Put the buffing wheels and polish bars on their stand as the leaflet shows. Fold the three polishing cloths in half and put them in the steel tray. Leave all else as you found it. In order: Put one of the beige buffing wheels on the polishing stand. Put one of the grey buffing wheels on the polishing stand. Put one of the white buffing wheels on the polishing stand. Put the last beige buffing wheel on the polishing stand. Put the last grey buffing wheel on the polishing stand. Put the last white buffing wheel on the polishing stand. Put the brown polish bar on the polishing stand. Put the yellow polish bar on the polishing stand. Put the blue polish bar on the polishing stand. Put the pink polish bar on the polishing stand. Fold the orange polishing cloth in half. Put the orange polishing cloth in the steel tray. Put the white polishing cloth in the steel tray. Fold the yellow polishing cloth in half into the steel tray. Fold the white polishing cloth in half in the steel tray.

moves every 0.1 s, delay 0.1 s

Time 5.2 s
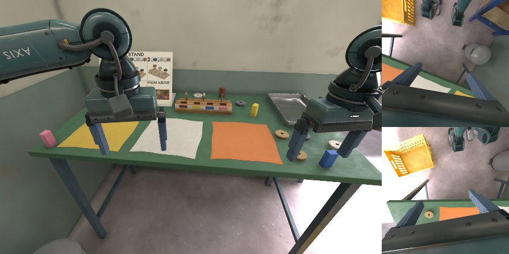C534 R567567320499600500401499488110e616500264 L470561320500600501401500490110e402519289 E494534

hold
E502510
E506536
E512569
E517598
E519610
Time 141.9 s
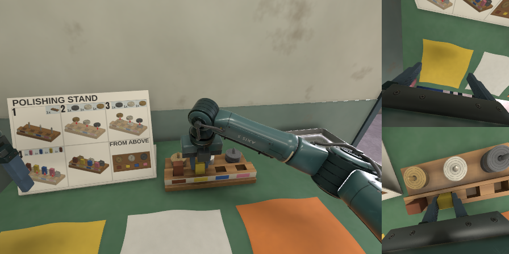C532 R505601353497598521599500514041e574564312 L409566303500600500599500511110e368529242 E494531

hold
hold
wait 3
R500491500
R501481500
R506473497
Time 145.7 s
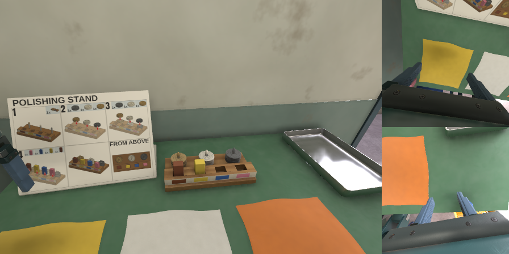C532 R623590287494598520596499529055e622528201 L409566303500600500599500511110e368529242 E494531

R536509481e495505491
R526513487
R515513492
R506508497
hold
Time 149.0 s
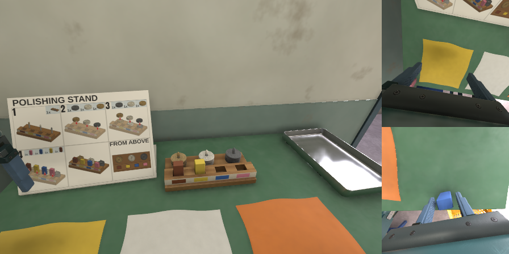C532 R637606281494598519595500531048e623531200 L409566303500600500599500511110e368529242 E494531

hold
R500500500500500500493
hold
R500500500500500500493
hold
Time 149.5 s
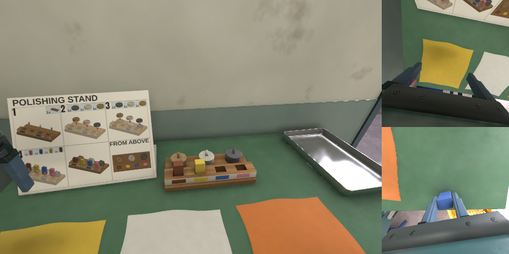C532 R637606281494598519595500531032e623531200 L409566303500600500599500511110e368529242 E494531

hold
hold
R501500500500500500493
R501500500500500500504
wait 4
R500491500
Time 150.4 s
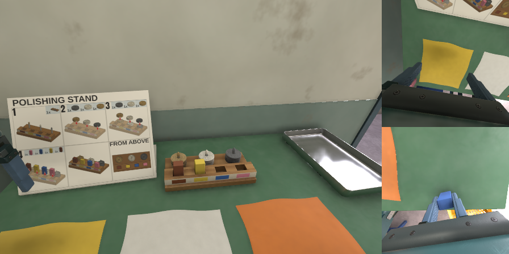C532 R637606281494598519595500531032e623531201 L409566303500600500599500511110e368529242 E494531

R499480500e497500495
R498467501e496498494
R496460503e497496497
R486463510500501500500
R474473517
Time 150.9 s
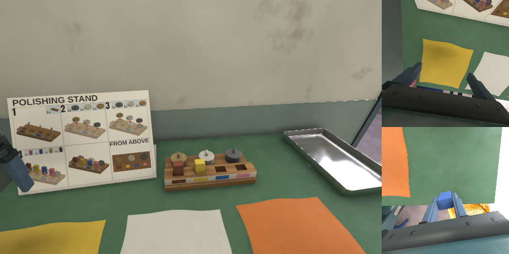C532 R635590283494598520595500530032e621529199 L409566303500600500599500511110e368529242 E494531

R466485523500501500500
R463494525500502500500
R461499526500502500500
R461500527500502500500e514505528
R461500527501502501500
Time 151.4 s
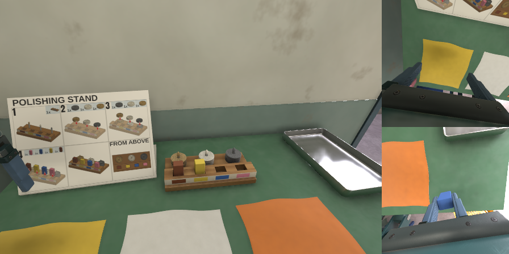C532 R615587295495598519596499527032e627528210 L409566303500600500599500511110e368529242 E494531

R462500527501502501500
R461500526500502500500
R461501526
R461501526500502500500
R461500526
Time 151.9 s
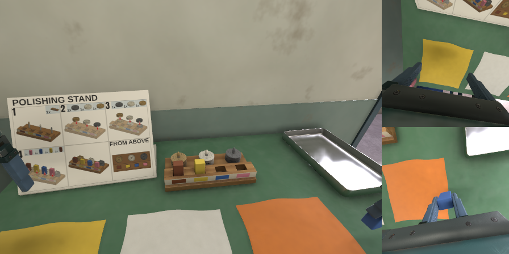C532 R595587309495598519597500524032e633534232 L409566303500600500599500511110e368529242 E494531

R461500526501502500500
R461501526501502500500
R461501526500502500500
R460500527500502500500
R461500527500502500500e482520555
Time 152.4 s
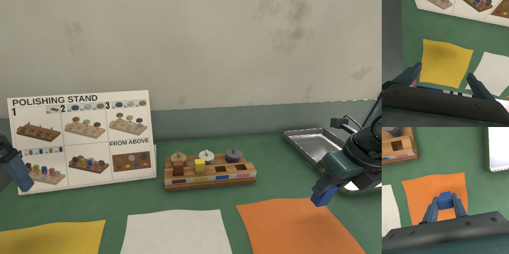C532 R574587322496598520598500520032e630548262 L409566303500600500599500511110e368529242 E494531

R461500526501502500500
R461500525501502500500
R460501525
R461501526500502500500
R461501526
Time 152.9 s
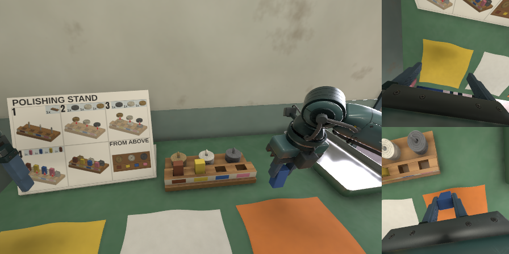C532 R553588336497598520599500517032e616555287 L409566303500600500599500511110e368529242 E494531

R461500525500502500500
R461500525
R461500526501502500500
R462501526
R463502525501502500500
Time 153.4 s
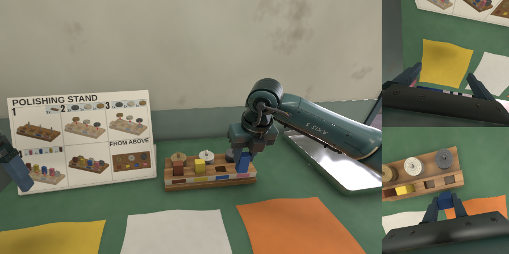C532 R532588349498598520599500514032e596557304 L409566303500600500599500511110e368529242 E494531

R467505522
R479511514
R491516506
R499512501
hold
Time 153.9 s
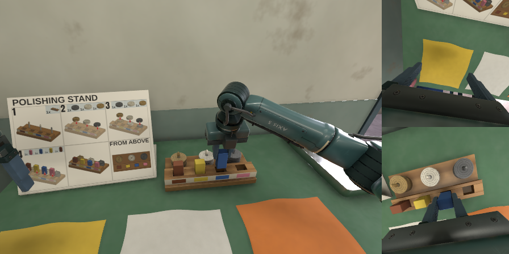C532 R522594356498598520599500512032e587559308 L409566303500600500599500511110e368529242 E494531

hold
R500500500
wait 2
R500501500
R500502500
R500504500
R500504500
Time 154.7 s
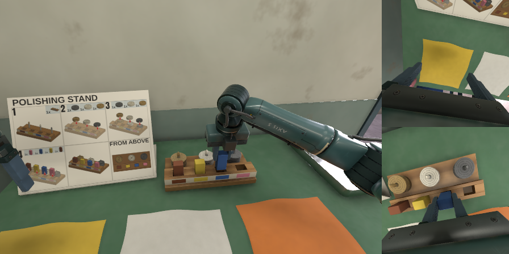C532 R522594356498598520599500513032e587559308 L409566303500600500599500511110e368529242 E494531

R500504500
R500504500
R500505500
R501505500
R500504500
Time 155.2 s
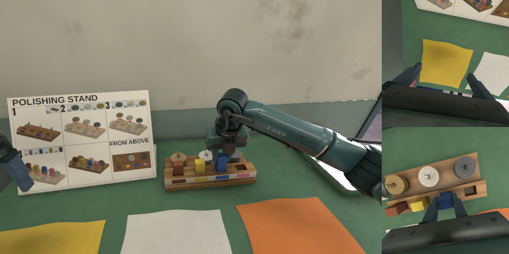C532 R522597356498598520599500513032e587560308 L409566303500600500599500511110e368529242 E494531

R500504500
R500504500
R500504500
R500504500
R500504500
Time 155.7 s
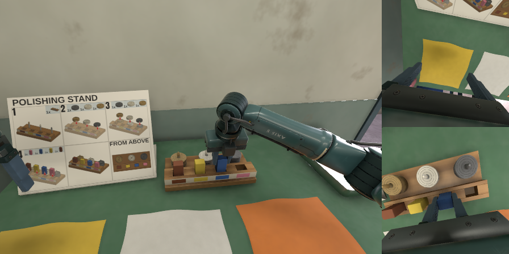C532 R522599356498598520599500513032e587561308 L409566303500600500599500511110e368529242 E494531

R500504500
R500504500
R500504500
R500503500
hold
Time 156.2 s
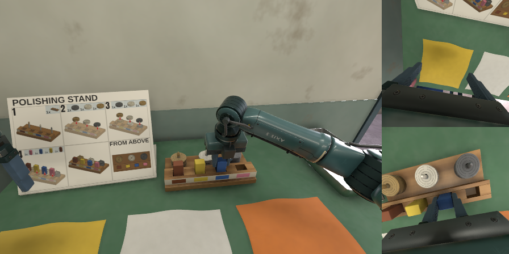C532 R522601356498598520599500512032e587562307 L409566303500600500599500511110e368529242 E494531

hold
R500501500500500500517
hold
R500501500
hold
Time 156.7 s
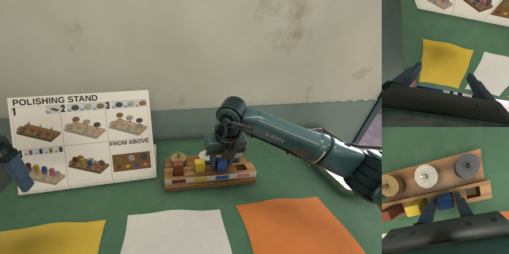C532 R522601356498598520599500512049e587562307 L409566303500600500599500511110e368529242 E494531

hold
hold
R500495500
R500489500
R500482500
R500478500
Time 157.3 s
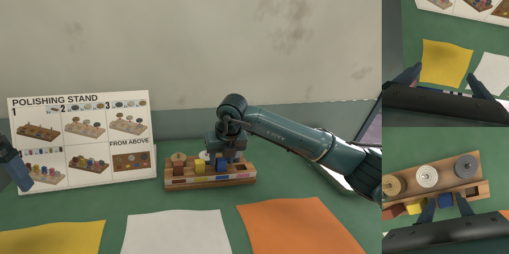C532 R522597356498598521599500512049e587560308 L409566303500600500599500511110e368529242 E494531

R500476500
R500476500
R499481500
R500486500
R500493500
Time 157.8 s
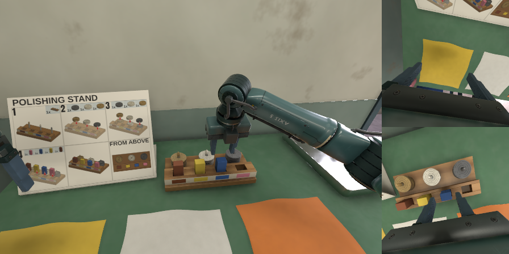C532 R522587356498598521599500513049e586555309 L409566303500600500599500511110e368529242 E494531

hold
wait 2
B498497500
B495492500
B492486500
B489480500
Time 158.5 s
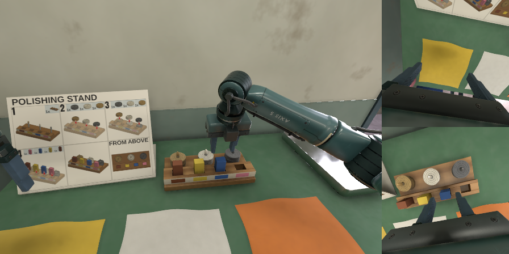C532 R522586356498598520599500513049e587555309 L409566303500600500599500511110e369529241 E494531

B486475499
B483470499
B481467500
B480465500
B479464500
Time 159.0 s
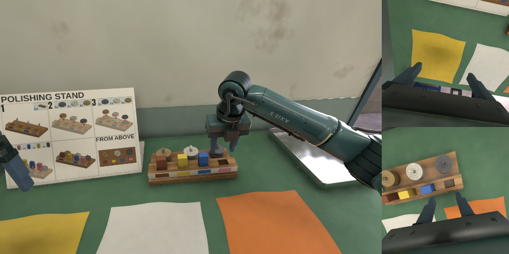C532 R522586356498598521599500513049e588555308 L409566303500600500599500511110e370529241 E494531

B479463499
B479464499
B480466499
B482469500
B485472500
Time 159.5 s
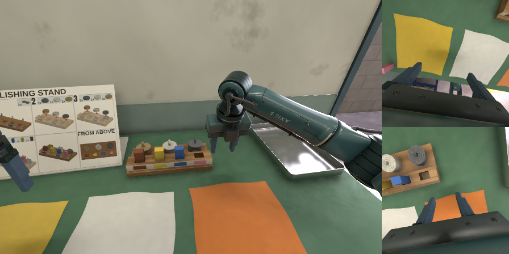C532 R522586356498598521599500513049e587555309 L409566303500600500599500511110e369529241 E494531

B487476500
B489481500
B492487500
B496494500
hold
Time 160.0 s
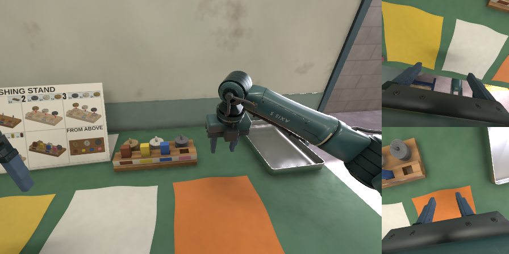C532 R522586356498598521599500513049e586555309 L409566303500600501599500511110e368529242 E494531

R499500500
hold
hold
hold
hold
R502500496500497500500 L495501498501497501500
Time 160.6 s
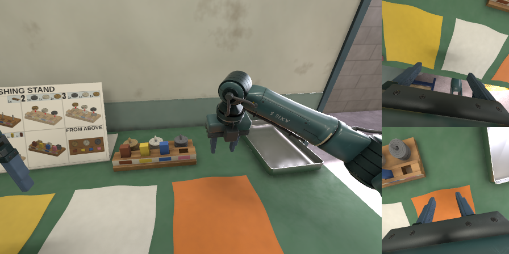C532 R522586356498598521599500513049e586555309 L409566303500600500599500511110e368529242 E494531

R504500492499493499500 L488503495502493502494
R506500487499489499500e512496495 L480505492503488503500
R507500483499487498500e517492493 L475507490503485504489
R509500481498486498500e518492492 L474507488503484505500
R509501481498485498497 L473507488503483506485
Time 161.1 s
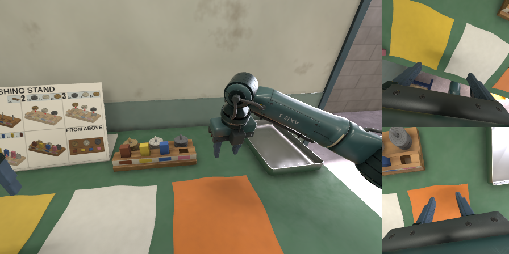C532 R525586349497598519596498529049e592553307 L400569300495600504596504529110e365534233 E494531

R508500482498485498500 L472507489504483506500
R508500482498485498500 L473507489504484505488
R508500481498485498500 L472507488504484505500
R509501482498485499500 L473507488503484505496
R509501481498485499500 L473507488503483505500
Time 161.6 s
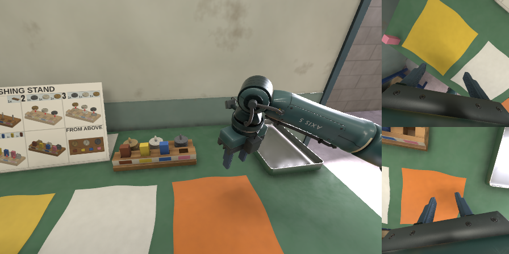C532 R529586340495599515584496554046e599553302 L385572293484598508582509557087e365542222 E494531

R509500482498485498500 L473506488504484505495
R508500482498485498500 L473506488504484505500
R508500481498485498497 L472507488504483505496
R508500481498485498497 L473507488503484505500
R509500481498485498500 L473507488503484506496e503513486
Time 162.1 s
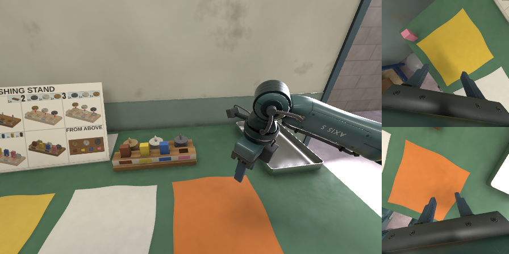C532 R534586330495599511566495575043e605552298 L371576287473596508560510579077e366548213 E494531

R509500481498485498500 L473506488504484506500
R509500482498485498500 L472506488504483505495
R509500482498486499500 L473507487504483505500
R509500482498486499500 L473507487504484505496
R509500481498485498500 L473506487504484505500
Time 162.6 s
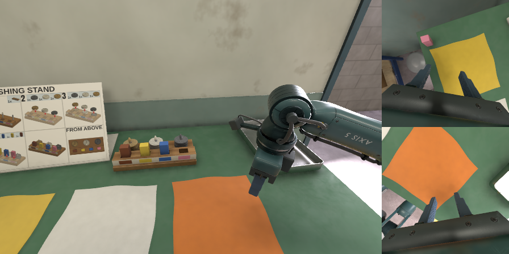C532 R539586320495600507543496590043e611552293 L356579280462592505532508594065e368554206 E494531

R508500482499485498500 L473506488503484505496
R509501481498485498500 L473507487503483506500
R509500481498485498497 L473506487504483506495
R509500482498485498500 L473507487504484505500
R509500482498485498500 L473510487503485504500
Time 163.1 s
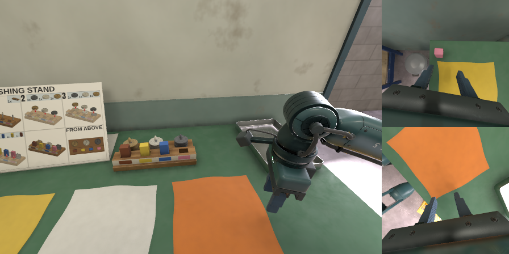C532 R544586310497600503516497599040e615551288 L342583274453588498502503600055e370555202 E494531

R509500481498485498500 L474517487502489503500
R508500482499486499500 L475523488502494502500
R507500485499488499500 L480524490
R505500489499491499500 L486519493500500501500
R503500495499495499500 L493510496
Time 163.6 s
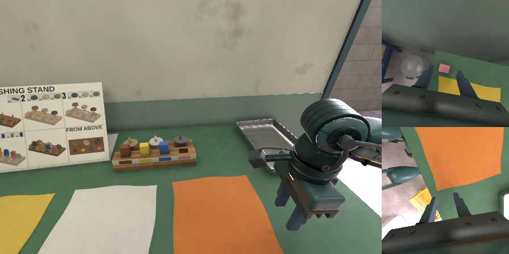C532 R548586301500600501491499600040e619551284 L329593268451587494488500599055e371556197 E494531

L498503499
hold
hold
hold
L500502501
L499504502500501500500
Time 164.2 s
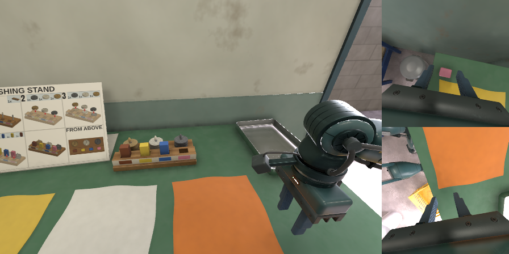C532 R549586300500600500489500599040e619551283 L328594267450587494489500599055e371556197 E494531

L498505502500502500500
L498505501500502500500
L498505501
L499505501500501500500
L499506501
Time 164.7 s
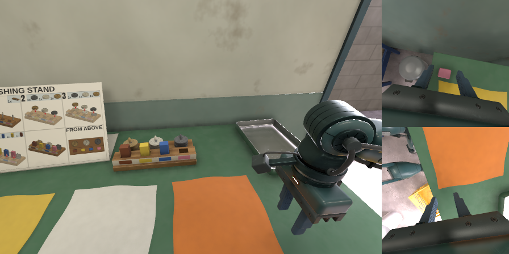C532 R549586301500600500489500599040e619551283 L327597268450587496491500600055e371556197 E494531

L499506501500501500500
L499506500e501505500
L500505500e501505500
L500505500e500501501
L500506500
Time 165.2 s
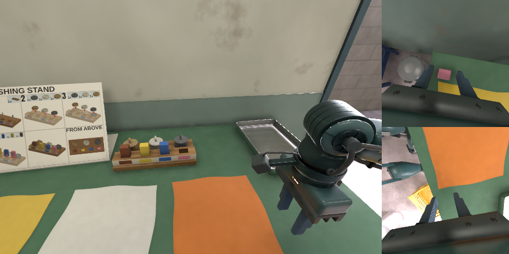C532 R549586301500600500489500599040e619551283 L327600268450587496492500600055e372557197 E494531

L500506500
L500506500
L501506500
L501506500
L500505500
